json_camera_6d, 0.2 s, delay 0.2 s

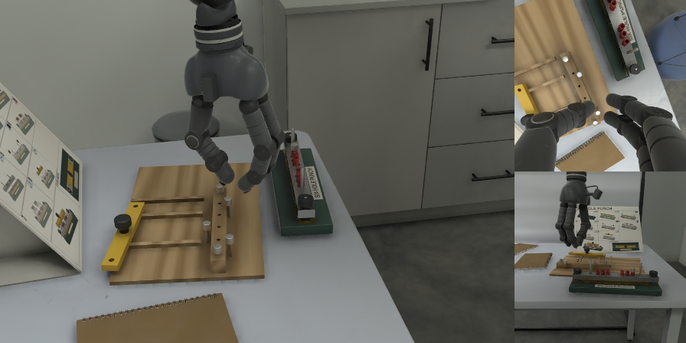R -26 0 906, 11 88 46, 91 9 -40, 14, tips 0 -19 177, 15 18 179, -15 17 178. Camera 553, -3 -88 -48
{"arm": {"position": [-0.026, 0.000, 0.906], "rotation": [0.398, -0.459, 0.795, 0.911, 0.094, -0.401], "gripper": 0.014, "thumb": [0.000, -0.019, 0.177], "index": [0.015, 0.018, 0.179], "middle": [-0.015, 0.017, 0.178]}}

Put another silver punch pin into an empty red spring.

{"arm": {"position": [-0.058, 0.058, 0.860], "rotation": [0.512, -0.423, 0.748, 0.855, 0.165, -0.492], "gripper": 0.014, "thumb": [0.000, -0.019, 0.177], "index": [0.015, 0.018, 0.179], "middle": [-0.015, 0.017, 0.178]}}
